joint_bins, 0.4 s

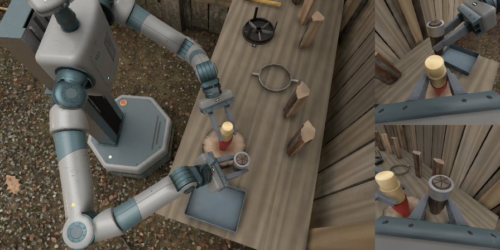R joints 56 72 -54 113 -108 40 11, 686 -355 217, 72 42 -55, 50 -86 0, 49. L joints 54 -4 -49 99 -141 81 10, 631 -238 202, 38 -66 -64, -86 -50 1, 49. Torso joints 629. Base. Camera 581 -627 1186, -10 39 -92, 99 12 -6

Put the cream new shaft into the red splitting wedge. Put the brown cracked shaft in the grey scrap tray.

128 128 128 128 128 128 128 78 128 128 128 127 128 127 128 143 128 128 128 128
